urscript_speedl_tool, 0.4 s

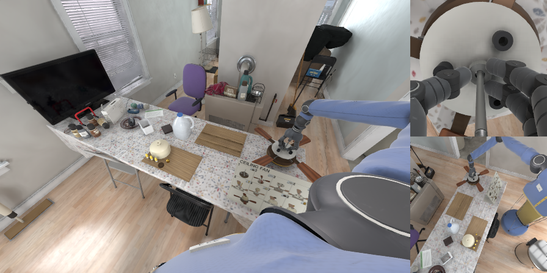R 606 818 674, 0 100 -1, -68 0 74, 16, tips 0 -20 176, 15 18 177, -15 18 177. Base. Head -23 46. Camera 1700, 0 72 70, 100 0 0

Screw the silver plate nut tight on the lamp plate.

speedl(in_tool([0.005, 0.002, 0.001, 0.01, 0.00, 1.81]), a=5)
rq_move(254)
set_thumb([0.000, 0.000, 0.000])
set_index([0.000, 0.004, 0.003])
set_middle([0.000, 0.000, 0.000])
set_base([0.000, 0.000, 0.000])
set_head([0.00, 0.00])
